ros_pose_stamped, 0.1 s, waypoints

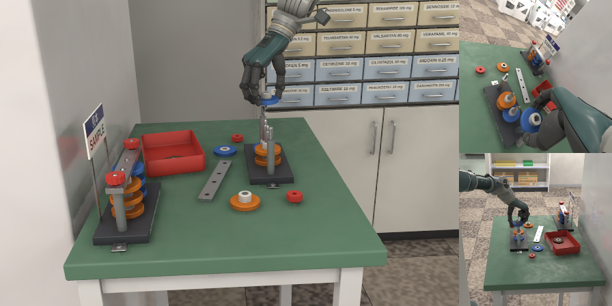R 495 -80 143, -1 -1 -100, 76 65 -1, 48, tips 15 11 124, 24 73 126, 6 75 125, -10 42 57, -22 41 51. Camera 452 920 406, 12 -92 -37, -99 -12 -3
pose: {position: {x: 0.4954, y: -0.0797, z: 0.1426}, orientation: {x: -0.420, y: -0.907, z: 0.006, w: 0.005}}
gripper: {position: 0.0477}
thumb: {thumb_x: 0.0150, thumb_y: 0.0115, thumb_z: 0.1243}
index: {index_x: 0.0244, index_y: 0.0733, index_z: 0.1256}
middle: {middle_x: 0.0065, middle_y: 0.0750, middle_z: 0.1253}
ring: {ring_x: -0.0098, ring_y: 0.0417, ring_z: 0.0567}
little: {little_x: -0.0217, little_y: 0.0411, little_z: 0.0510}

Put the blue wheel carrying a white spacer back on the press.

pose: {position: {x: 0.4931, y: -0.0407, z: 0.1217}, orientation: {x: -0.432, y: -0.902, z: 0.004, w: 0.002}}
gripper: {position: 0.0338}
thumb: {thumb_x: 0.0169, thumb_y: 0.0323, thumb_z: 0.1213}
index: {index_x: 0.0229, index_y: 0.0623, index_z: 0.1235}
middle: {middle_x: 0.0063, middle_y: 0.0657, middle_z: 0.1230}
ring: {ring_x: -0.0106, ring_y: 0.0424, ring_z: 0.0560}
little: {little_x: -0.0213, little_y: 0.0409, little_z: 0.0509}
